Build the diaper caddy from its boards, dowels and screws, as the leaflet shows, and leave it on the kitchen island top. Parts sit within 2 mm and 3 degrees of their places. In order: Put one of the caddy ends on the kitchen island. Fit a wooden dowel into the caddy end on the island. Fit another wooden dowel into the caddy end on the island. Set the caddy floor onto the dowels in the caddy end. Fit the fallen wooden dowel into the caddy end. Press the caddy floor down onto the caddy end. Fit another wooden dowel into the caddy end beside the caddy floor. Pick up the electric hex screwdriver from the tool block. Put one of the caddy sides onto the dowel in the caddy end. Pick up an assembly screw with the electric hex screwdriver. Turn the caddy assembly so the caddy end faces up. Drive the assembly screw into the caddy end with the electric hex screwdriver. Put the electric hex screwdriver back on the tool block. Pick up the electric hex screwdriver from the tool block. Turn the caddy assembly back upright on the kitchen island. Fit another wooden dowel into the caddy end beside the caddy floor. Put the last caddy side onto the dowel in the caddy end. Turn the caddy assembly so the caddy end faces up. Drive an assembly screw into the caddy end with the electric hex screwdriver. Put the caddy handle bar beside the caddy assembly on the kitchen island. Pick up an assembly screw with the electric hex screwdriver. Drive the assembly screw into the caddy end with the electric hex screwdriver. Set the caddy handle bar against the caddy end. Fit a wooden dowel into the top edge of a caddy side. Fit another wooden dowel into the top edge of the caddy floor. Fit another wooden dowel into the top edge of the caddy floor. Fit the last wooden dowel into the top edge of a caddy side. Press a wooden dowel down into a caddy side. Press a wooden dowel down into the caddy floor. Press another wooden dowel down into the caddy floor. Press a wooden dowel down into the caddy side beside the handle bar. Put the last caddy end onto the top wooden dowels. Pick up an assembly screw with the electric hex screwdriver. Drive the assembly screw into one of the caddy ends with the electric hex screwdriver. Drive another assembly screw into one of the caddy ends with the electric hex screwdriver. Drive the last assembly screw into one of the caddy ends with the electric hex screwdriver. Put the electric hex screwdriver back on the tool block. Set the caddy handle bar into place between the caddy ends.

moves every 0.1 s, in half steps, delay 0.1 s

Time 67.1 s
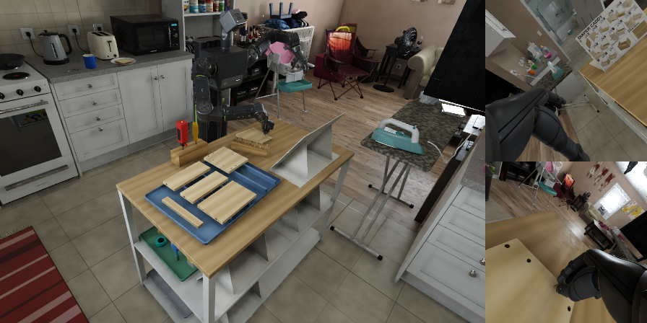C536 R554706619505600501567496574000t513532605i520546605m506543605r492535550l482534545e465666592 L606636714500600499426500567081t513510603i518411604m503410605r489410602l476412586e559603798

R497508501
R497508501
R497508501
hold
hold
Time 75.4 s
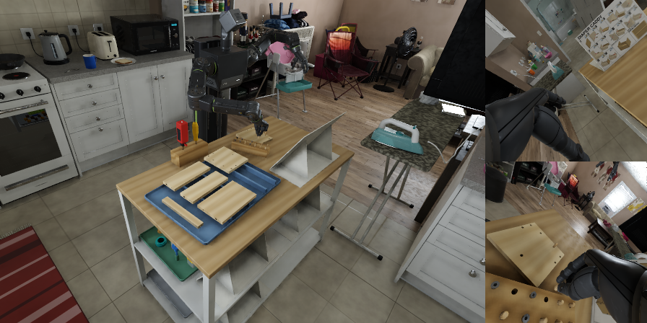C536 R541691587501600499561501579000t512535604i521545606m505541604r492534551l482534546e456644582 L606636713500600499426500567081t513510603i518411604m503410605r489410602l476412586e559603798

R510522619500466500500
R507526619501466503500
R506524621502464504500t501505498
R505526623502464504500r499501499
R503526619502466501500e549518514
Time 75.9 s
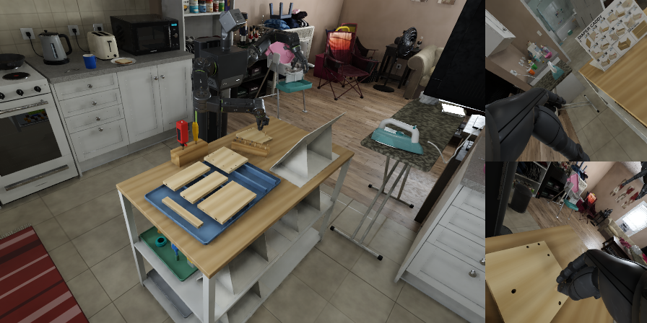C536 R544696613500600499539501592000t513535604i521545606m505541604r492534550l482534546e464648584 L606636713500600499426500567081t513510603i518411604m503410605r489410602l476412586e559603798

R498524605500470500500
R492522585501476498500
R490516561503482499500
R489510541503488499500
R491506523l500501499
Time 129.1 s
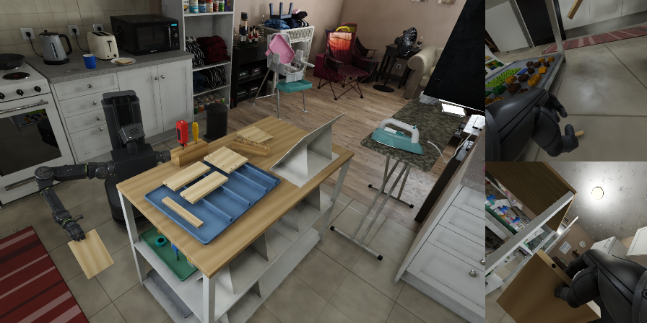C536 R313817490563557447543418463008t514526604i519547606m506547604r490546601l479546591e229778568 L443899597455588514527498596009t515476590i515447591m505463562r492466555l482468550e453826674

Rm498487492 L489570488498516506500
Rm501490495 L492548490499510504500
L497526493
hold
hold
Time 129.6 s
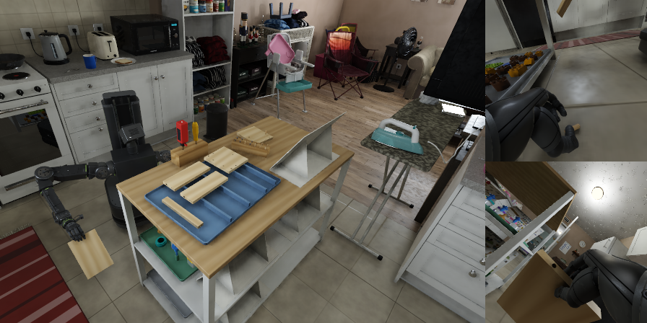C536 R313817490563557447543418463008t514526604i518547606m502547603r490546601l479546591e229778568 L441909595453587517535500594010t514476591i515445591m505463563r492466555l482468550e449834666

L502498501500500500500
Rl500499500
hold
L500500500
hold
hold
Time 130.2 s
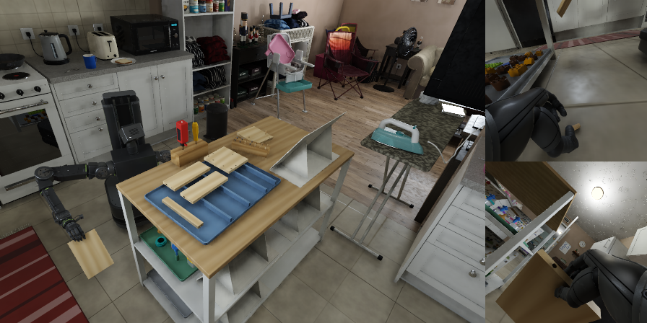C536 R313817490563557447543418463008t514526604i518547606m502547604r490546601l478546591e229778568 L441909595453587517535500594010t514476591i515445591m505463563r492466555l482468550e449834666

Rm502489494l500498499
hold
hold
L500504500
L500510500
Rm499488493 L499518502
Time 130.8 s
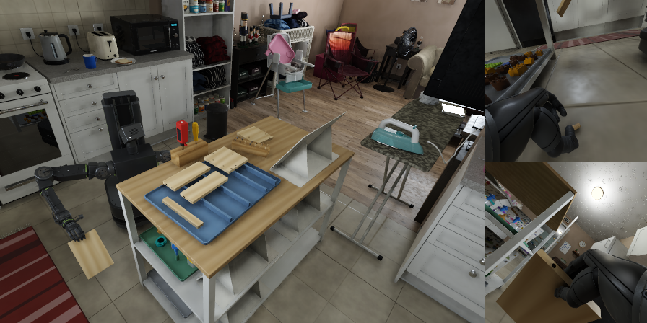C536 R313817490563557447543418463008t514526604i519547606m505547604r490546601l478546591e229778568 L441910595453587517535500594010t514476591i515445591m505463563r492466555l482468550e449834666

L499522502
L499522502
L500518500
L500512500
L501508498
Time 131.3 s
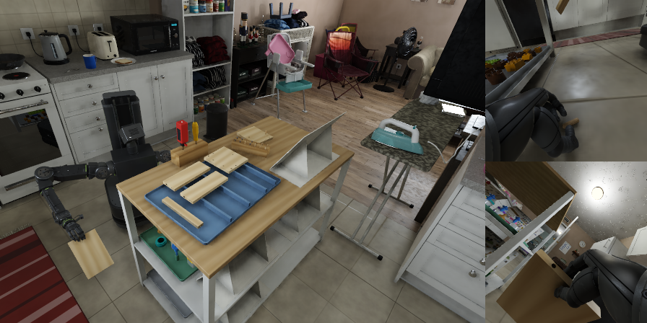C536 R313817490563557447543418463008t514526604i519547606m507547603r490546601l478546591e229778568 L441914595453586517535500594010t514476591i515445591m505463563r492466555l482468550e448837664

Rm497487492
hold
L500500500
Rm499488493
hold
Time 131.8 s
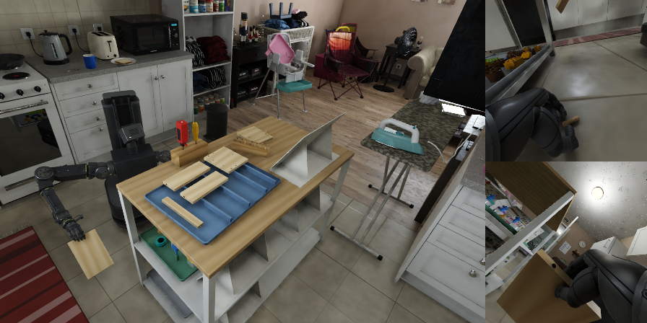C536 R313817490563557447543418463008t514526604i518547606m504547603r490546601l478546591e229778568 L441915595453586517535500594010t514476591i515445591m505463563r492466555l482468550e447837664

hold
Ri497472483m502490495 L500502500
L500504500
L500506500
L500508500
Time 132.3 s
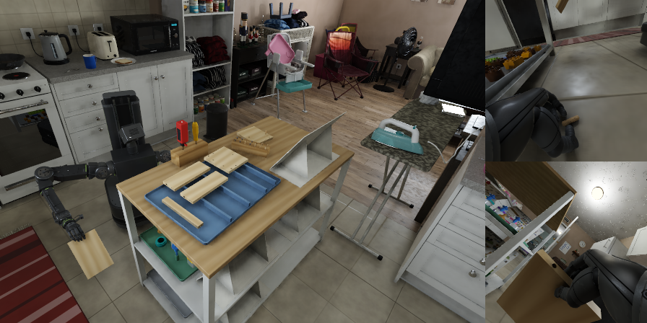C536 R313817490563557447543418463008t514526604i518547606m504547604r490546601l478546591e229778568 L441916595453587517535500594010t514476591i515445591m505463563r492466555l482468550e447837664

Rt503542475m500489494 L500508500
L500498500
hold
Lt499499500
hold
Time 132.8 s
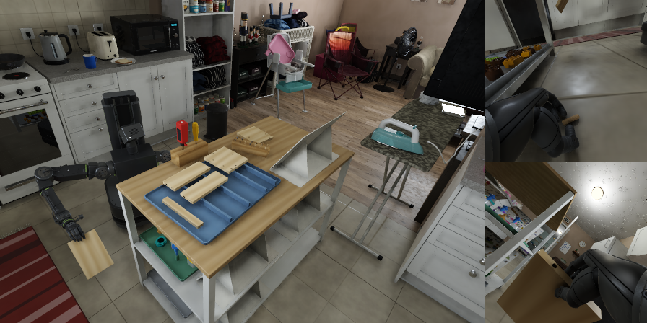C536 R313817490563557447543418463008t513526604i518548606m501546603r490546601l478546591e229778568 L441916595453587517535500594009t515476590i515445591m505463563r492466555l482468550e447838664

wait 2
Lt500499500i500501500
Lt500496500i500505500
hold
Li500505500
Lt500498500i500505500
Li501505500
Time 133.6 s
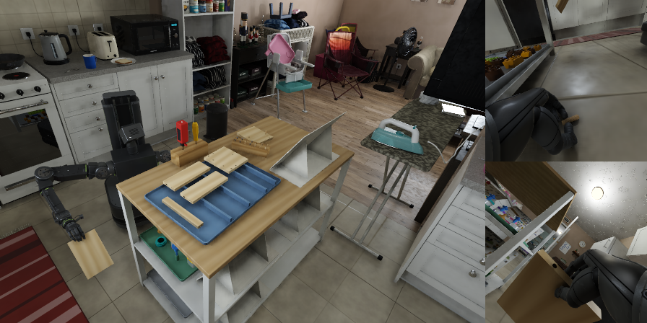C536 R313817490563557447543418463008t513526604i518548606m501546603r490546601l478546591e229778568 L441916595453587517535500594002t515472590i515451592m505463563r492466555l482468550e447838664

Lt500499500i501505500
Rt502542475i497471482l499499500 Lt500497500i501505500
L497500501t500501500i500501500
L497502501t500498498i500502498m500500499l500499499
Rl500498499 Lt500496497i500503497m500500497r500500497l500500498
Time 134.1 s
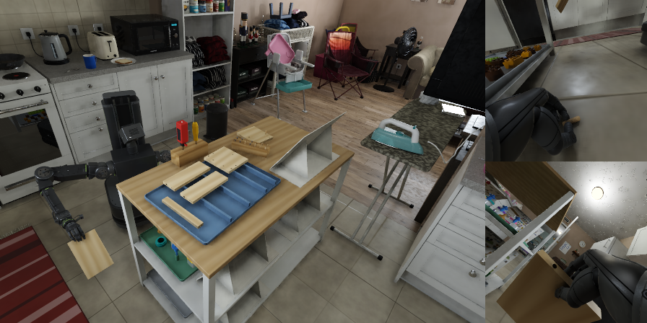C536 R313817490563557447543418463008t513526604i518547606m501546603r489546601l476546591e229778568 L441916595453587517535500594000t514471590i516455592m505463563r492466555l482467550e447838664

Lt501496498
L500500500t501496499i501504499m500500497l501500498
Lm500500497r500500498l501500498
Lr500500498
L499502502m500500497r500500498l500500498
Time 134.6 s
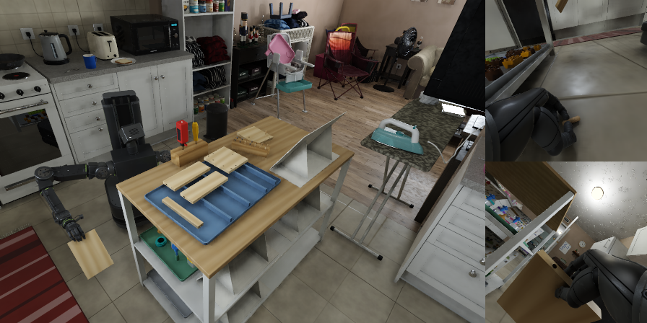C536 R313817490563557447543418463008t513526604i518547606m501546603r489546601l476545591e229778568 L441916595453587517535500594000t515471590i516455592m506463558r492466551l483467547e447838663

hold
Lm500500497r500499498l500499498
Rm503488493r501497499l501498500
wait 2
L500496500m500499500r500499499l500499499
L500490500
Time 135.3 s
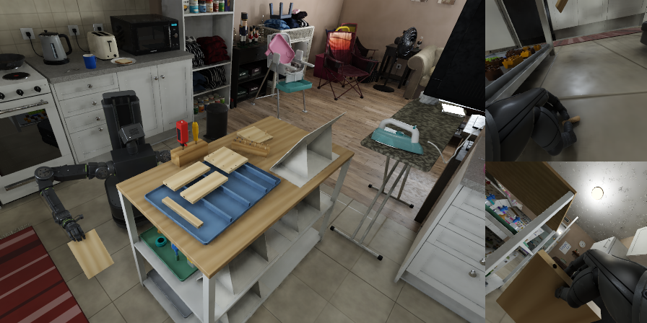C536 R313817490563557447543418463008t513526604i518547606m501546603r490546602l477545591e229778568 L441916595453587517535500594000t515470590i516455592m506463554r492465549l482466545e447838664

L500484500
Rt502542475l501497499 L500478500
L500476500
L500476500
L500474500
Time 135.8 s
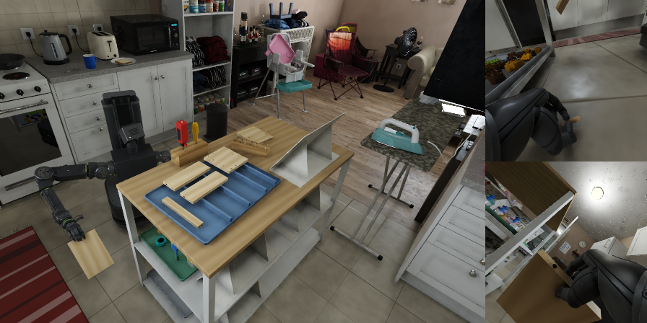C536 R313817490563557447543418463008t513526604i518547606m501546603r490546602l477545591e229778568 L441913595453587517535500594000t515471590i516455592m506462554r492465548l482465544e448835666

L500472500
L500478500
hold
hold
hold
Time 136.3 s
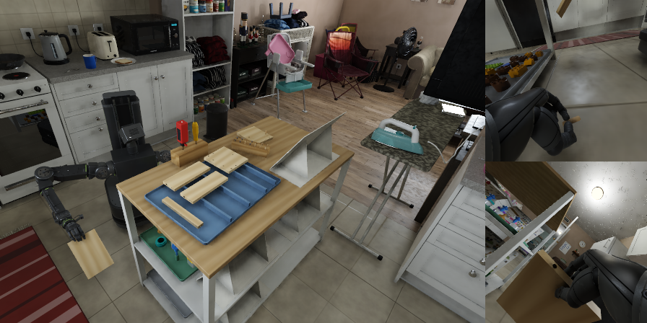C536 R313817490563557447543418463008t513526604i518547606m501546603r490546602l477545591e229778568 L441908595453587517535500594000t515471590i516455592m506462554r492465548l482465544e449833667

hold
hold
Rm503487492r500497499
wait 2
Ri497471482m499490495l502497499
Rm497492496
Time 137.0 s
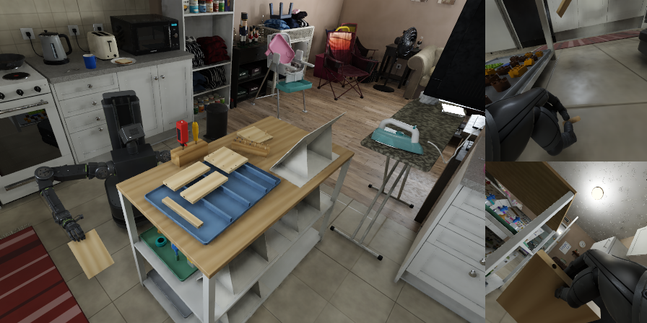C536 R313817490563557447543418463008t513526604i518547606m507546603r490546602l477545591e229778568 L441908595453587517535500594000t515471590i516455592m506462554r492465548l482465544e449833667

hold
Rm499490494
Rm501488493
hold
Rm499489494r501496499
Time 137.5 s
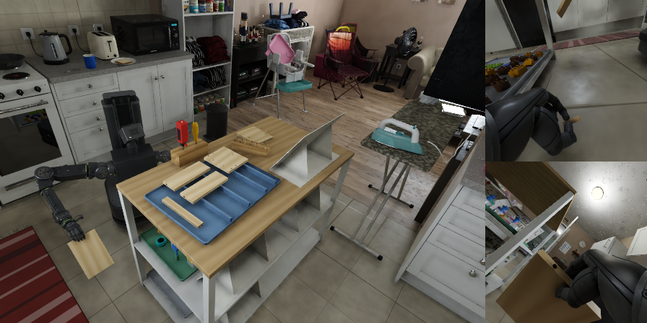C536 R313817490563557447543418463008t513526604i518547606m506547604r489546602l477545591e229778568 L441908595453586517535500594000t515471590i516455592m506462554r492465548l482465544e449833667

Rm497492496
hold
Rm501489494r500495498
hold
hold
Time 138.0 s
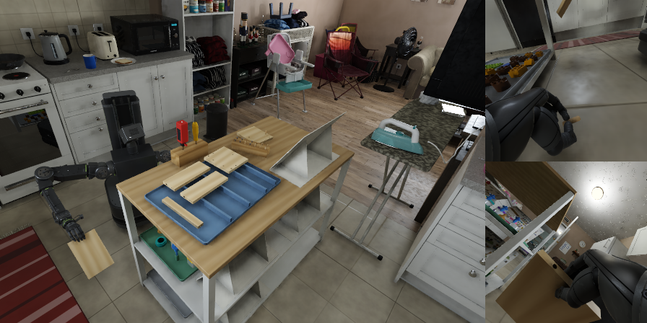C536 R313817490563557447543418463008t513526604i518547606m505547604r490546602l477545591e229778568 L441908595453587517535500594000t515471590i516455592m506462554r492465548l482465544e449833667

Rm498490495l503496498
hold
hold
Rt503542475m500489494l502498499
hold
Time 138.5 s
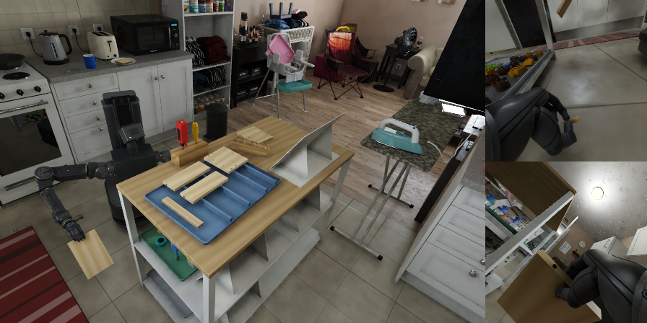C536 R313817490563557447543418463008t513526604i518547606m503547604r489545602l478545591e229778568 L441908595453587517535500594000t515471590i516455592m506462554r492465548l482465544e449833667

hold
Rm502488493l501498499
hold
hold
L492498494491508492500
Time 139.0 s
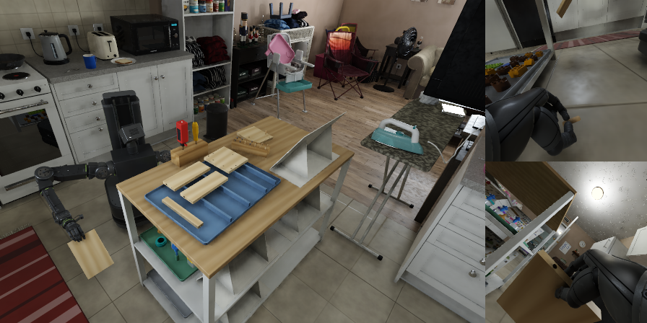C536 R313817490563557447543418463008t513526604i518547606m501546603r489545602l478545591e229778568 L441908595453587517535500594000t515471590i516455592m506462554r492465548l482465544e449833667

L482494487481516482500
L469482478467524470500
L460470470457530463500
Rr501495498l500498499 L456458465451532459500
L456448462448532456500t501495499i501505497
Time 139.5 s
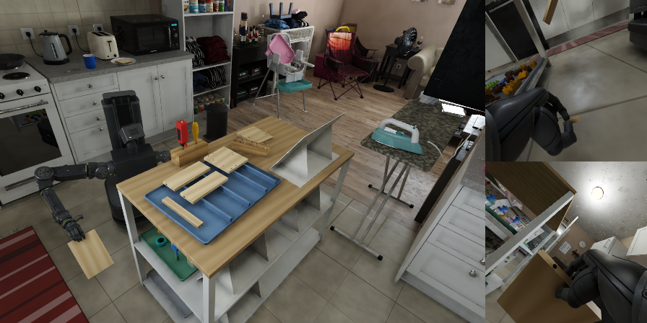C536 R313817490563557447543418463008t513526604i518547606m501546603r489545602l477545591e229778568 L436906591471596505549510587000t515471590i516455592m506462554r492465548l482465544e450831672

L455442464446530458500e508476527
Ri498471481m503487492 L453438465445530457500e509474526
L454434468445528457500
Rm502488493 L453432470445528457500
Rm499491496 L452430471445528457500
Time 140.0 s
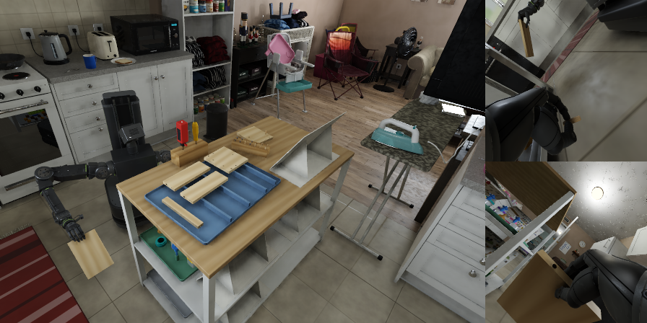C536 R313817490563557447543418463008t513525604i518547605m506546603r489545602l477545591e229778568 L428893582501595470572521567000t515470591i517455592m506462554r492465548l482465544e452826677

Ri498472482m497493497 L452430474445528457500
L451428476445528457500
Rm498491495 L451426476445528457500
Rm500489494 L449418479443526456500
L449414482444524459500
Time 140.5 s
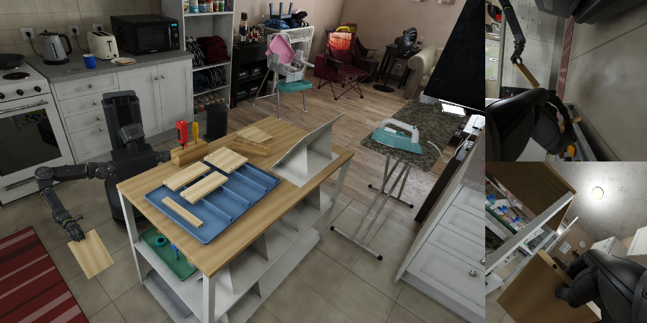C536 R313817490563557447543418463008t513526604i517547605m504547604r489545602l477545591e229778568 L418877576518572433590516541000t515470591i517455592m506462554r492465548l482465544e452824681

L455420488452520467500
L464436492463516477500
Rm499491495l502498500 L478462497
L488482499489504495500
Lt501496498i499503498
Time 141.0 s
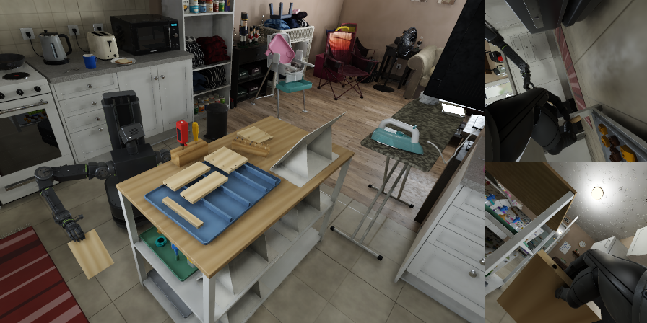C536 R313817490563557447543418463008t513525604i517547605m506547604r489545602l477545591e229778568 L410863573520545413596507527000t515470591i517455592m506462554r492465548l482465544e450826683

Lt501497498m500501501r500500501l500500501
Lm500501502l500501502
Lr500501502
R499494502 L502496501
R499486502e500490500 L502490501e500490500
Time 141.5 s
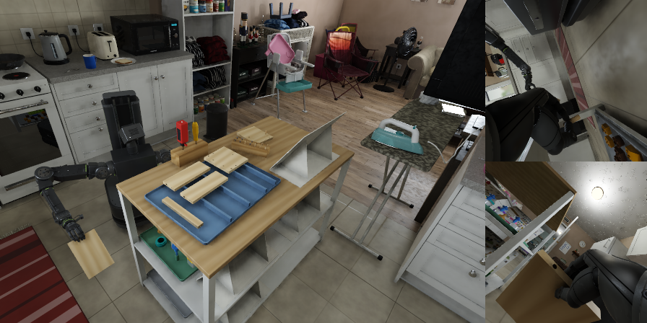C536 R313817490563557447543418463008t513525604i517547605m506547604r489545602l477545591e229778568 L410862573520544413596508526000t516471591i516455592m506463556r492465550l482466545e450826683

R499478502e500480500 L500480500e500482500
R502468501e500472500 L500472500e498472499
R502462501m499490495r501494497l501497499e500466500 L500464500e498466499
R500454500e500458500 L500456500e500458500
R499446502e499452502 L499448502e500452500
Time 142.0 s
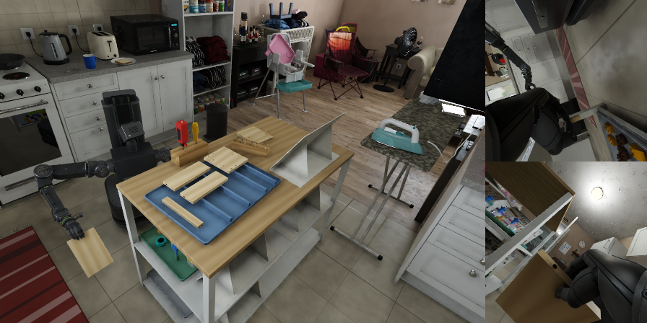C536 R313812490563557447543418463008t513525604i517547605m506547604r489545602l477545591e229772568 L410857573520545413596508526000t516471591i516455592m506463556r492466550l482466546e450820683

R499438502e499444502 L499440502e502448501
R501436503e501444503 L499438502e502446501
R501442503e499448502 L500444500e500450500
R500444500l502497499e500450500 L500446500e500450500
R500448500e500452500 L500450500e500450500
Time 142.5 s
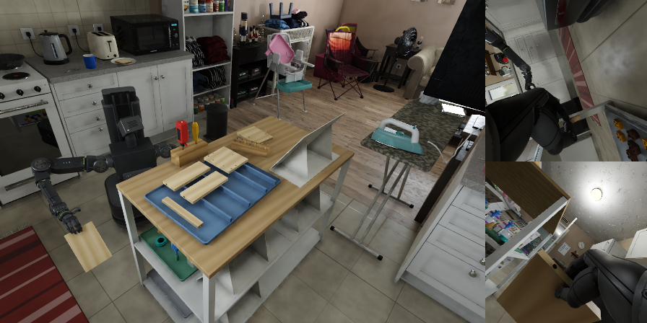C536 R313800490563557447543418463008t513525604i517547605m506547604r489545602l477545591e229760568 L410845573520545413596508526000t516471591i516455592m506463556r492466550l482466546e450809683

R500448500e500452500 L500450500e500450500
R501448503e500452500 L500448500e500450500
R499448502e500452500 L499450502t499497498m500500501e500450500
R499446502e499450502 L499448502e500450500
R499446502e500450500 L499450502e500450500
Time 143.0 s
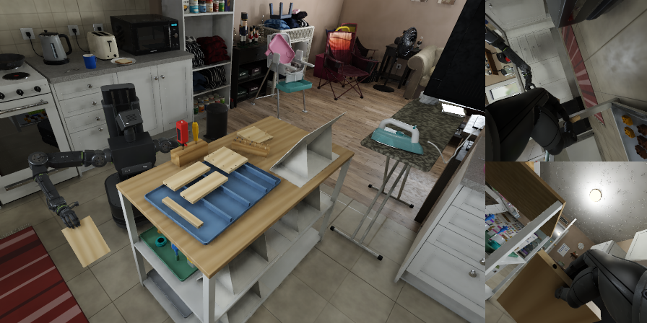C536 R313789490563557447543418463008t513525604i517547605m506546604r489545602l478545591e229750568 L410834573520545413596508526000t515471591i516455592m506463557r492466550l482466546e450798683

R501446503e500450500 L502450501e500450500
R501448503e500452500 L502450501e500450500
R501448503e500454500 L500450500e500450500
R500444500e500450500 L499446502e500448500
R500444500e500450500 L499446502e500448500
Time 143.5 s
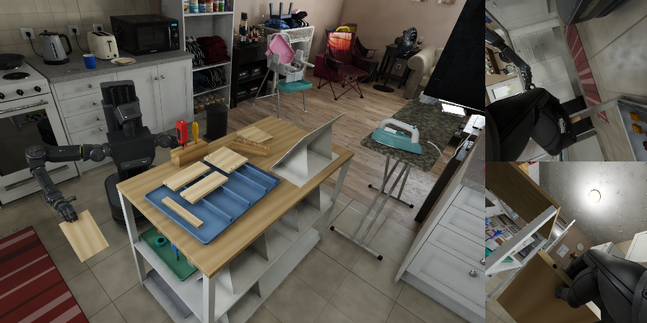C536 R313778490563557447543418463008t513525604i517547605m506546604r489545602l478545591e229739568 L410824573520545413596507526000t515471590i516455592m506463557r492466550l482466546e450787683

R499444502e500450500 L499446502e500448500
R499448502e500450500 L500448500e500450500
R501448503t504542475m499489494r501494497l502497498e500450500 L500448500e500450500
R501448503e500452500 L502450501e500450500
R501446503e500452500 L499450502e500450500
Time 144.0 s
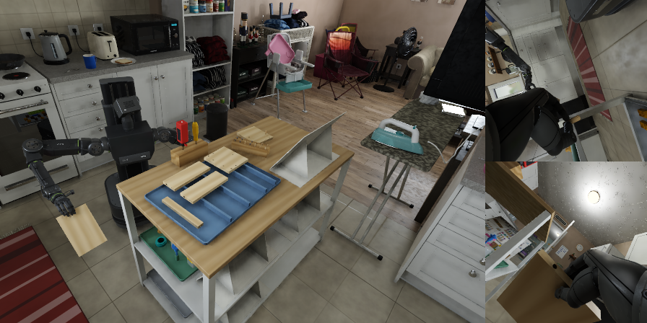C536 R313767490563557447543418463008t513525604i517547605m506546604r489545602l478544591e229728568 L410813573520545413596507526000t515471590i516455592m506463557r492466550l482466546e450776683

R499446502e500452500 L499450502e500450500
R500448500l501499500e500452500 L499450502e500450500
R499446502e500450500 L500448500e500450500
R501446503e500450500 L502448501e500448500
R501444503e500448500 L502446501e500448500
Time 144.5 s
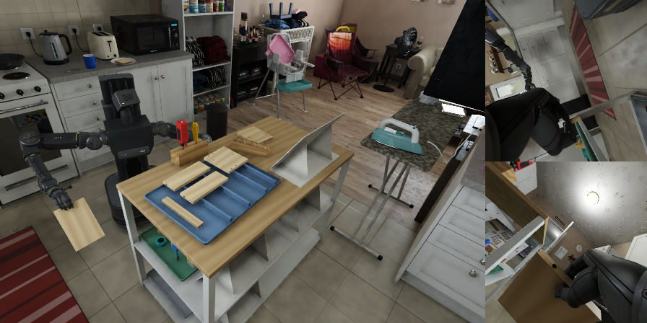C536 R313757490563557447543418463008t514525604i518547605m506546604r489544602l478544591e229717568 L410802573520545413596508526000t515471590i516455592m506463557r492466550l482466546e450766683

R501446503e500452500 L501448503e500448500
R499446502e500452500 L499448502e500450500
R499446502e500452500 L499448502e501450498
R499450502e500454500 L499452502e501452498
R501450503e500454500 L500452500e501454498
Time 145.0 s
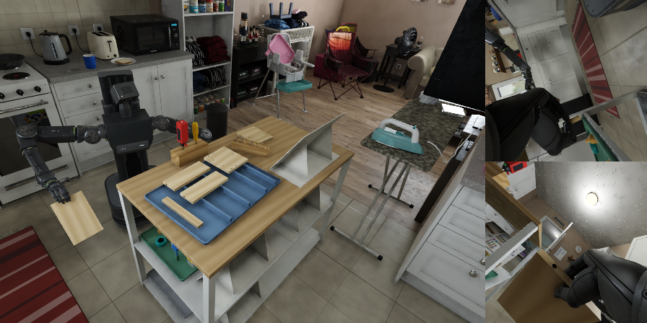C536 R313746490563557447543418463008t514525604i518547605m506546604r489544602l478544591e229706568 L410791573520545413596508526000t515471590i516455592m506463557r492466550l482466546e450755683

R501452503e500456500 L500454500e498454499
R501446503e500452500 L499448502e498450499
R499444502i497472483m498488493l501498499e500450500 L501446503e500448500
R499446502e500450500 L501448503e500450500
R499448502e500452500 L502452501e500452500
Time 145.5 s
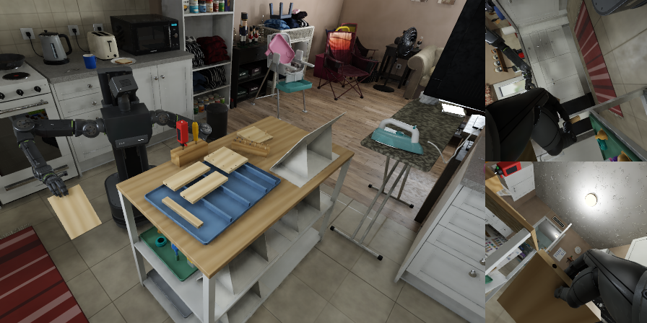C536 R313735490563557447543418463008t514525604i518547605m507546604r489544602l478544591e229696569 L410780573520545413596508526000t515471590i516455592m506463557r492466550l482466546e450744683

R502450501e500454500 L499452502e499452497
R501452503i497473484e499456497 L499454502e499452497
R501458503e499458497 L499460502e499452497
R499466502e499466497 L499468502e499460497
R499474502i497473483m497487492 L499478502e499472497
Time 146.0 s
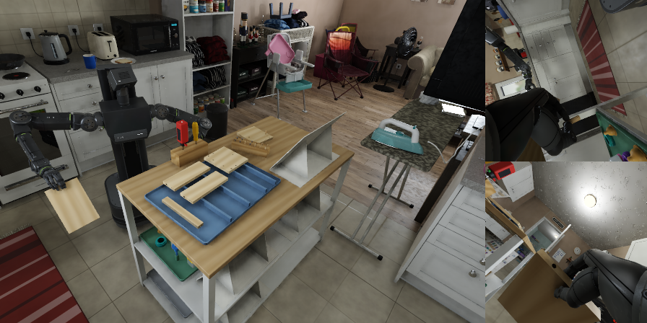C536 R313726490563557447543418463008t514525604i518547606m507546604r489544601l479544591e229686568 L410771573520545413596508526000t515471590i516455592m506463557r492466550l482466546e450734683

L502486501
L502492501
Ri497472483m501491495r501494497
Rm502492496
hold
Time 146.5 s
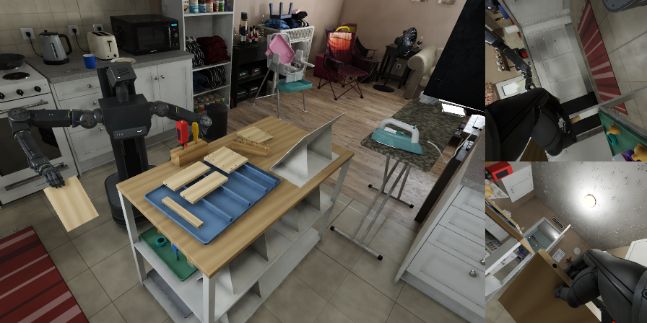C536 R313724490563557447543418463008t514525604i518547606m503546603r489544601l478544591e229685568 L410769573520545413596508526000t515471590i516455592m506463557r492466550l482466546e450732683

Rm500490495
hold
R501494503 L499496502
R501488503e500494500 L499492502e497496501
R501480503e500486500 L499484502e497488501
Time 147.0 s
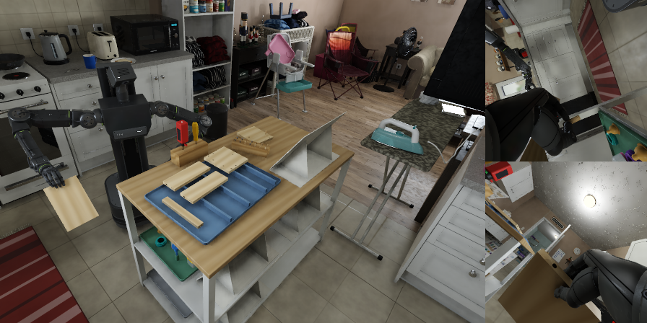C536 R313723490563557447543418463008t514525604i518547606m503546604r489544601l478544591e229684568 L410769573520545413596508526000t515471590i516455592m506463557r492466550l482466546e450732683

R499472502e500476500 L501474503e500476500
R499466502t502542475m501491495l500499500e500470500 L501466503e501468498
R499456502e500462500 L499458502e501460498
R501448503e499454502 L500450500e500454500
R501440503e499448502 L499442502e500448500
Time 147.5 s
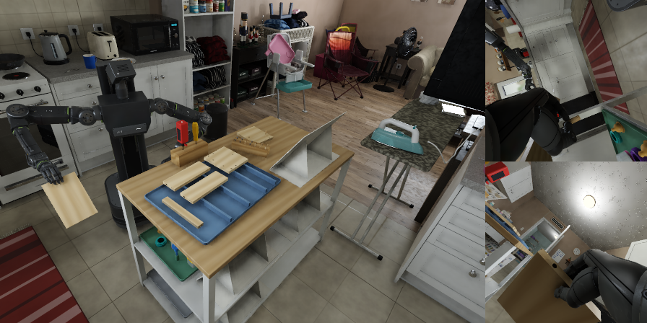C536 R313716490563557447543418463008t514525604i518547606m504546604r489544601l478544591e229677568 L410761573520545413596508526000t515471590i516455592m506463557r492466550l482466546e450725683

R501436503e499444502 L501438503e500446500
R501438503e499446502 L501440503e500446500
R501440503e499446502 L499442502e500448500
R501444503e500450500 L499446502e501448498
R499444502e500450500 L499446502e501450498
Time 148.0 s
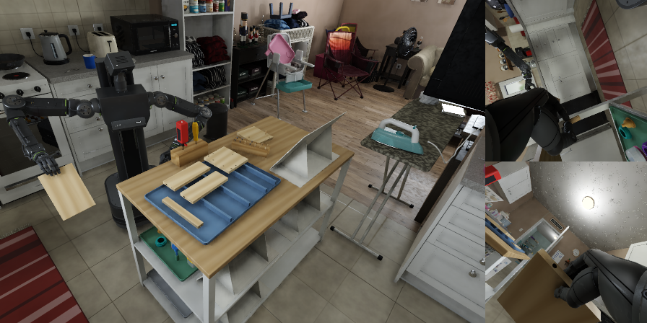C536 R313703490563557447543418463008t514525604i518547606m504546604r489544601l478544591e229665568 L410749573520545413596508526000t515471590i516455592m506463557r492466550l482466546e450714683

R499448502e500452500 L501450503e501452498
R501454503e500456500 L502456501e498456499
R501452503e500456500 L502454501e498454499
R501450503e498454499 L499452502e498452499
R499444502e500450500 L499446502e501448498
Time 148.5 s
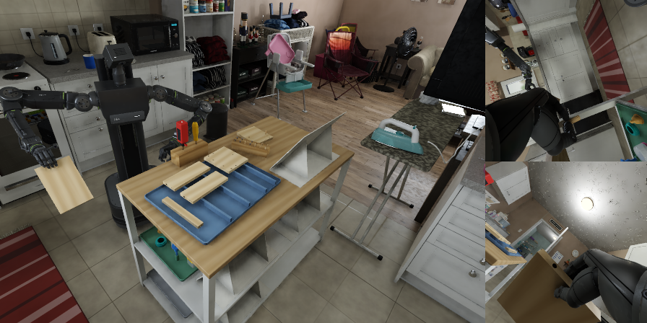C536 R313693490563557447543418463008t514525604i518547606m504546604r489544601l478544591e229655568 L410739572520545413596508526000t515471590i516455592m506463557r492466550l482466546e450703683

R499446504e500450500 L499448502e501448498
R501446503e500450500 L501448503e501448498
R501448503e500452500 L501450503e500450500
R501448503e500454500 L501450503e500452500
R499448502e499454502 L499450502e500452500
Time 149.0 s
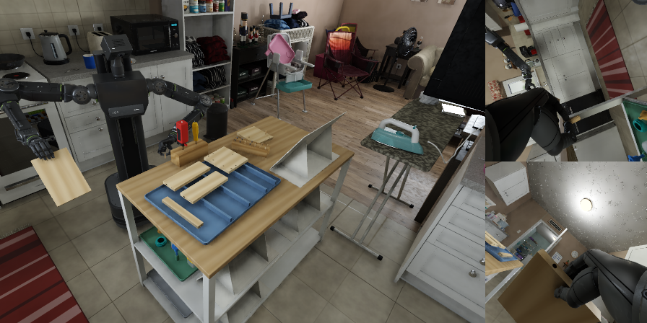C536 R313683490563557447543418463008t514525604i518547606m504546604r489544601l478544591e229644568 L410728573520545413596507526000t515471590i516455592m506463557r492466550l482466546e450693683

R499446504e499452502 L499448502e500452500
R501446503e500452500 L499448502e500450500
R501446503t501542475m500490494r502494497l500498499e500452500 L501448503e500450500
R501446503e500452500 L501450503e500450500
R499448502e500452500 L501450503e500450500
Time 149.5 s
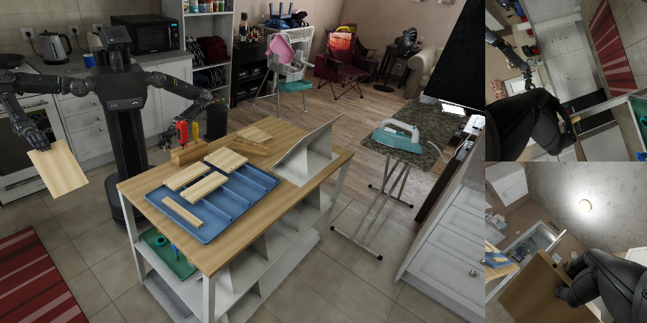C536 R313672490563557447543418463008t513525604i518547606m503546603r490544601l477544591e229634568 L410717573520545413596508526000t515471590i516455592m506463557r492466550l482466546e450682683

R498448503m501491495r500495498e500452500 L499450502e499450497
R499448504e500452500 L499450502e499450497
R501444503e500450500 L499446502e501448498
R501446503e500452500 L501448503e500450500
R501448503m502492496r501494497e500452500 L501450503e500450500
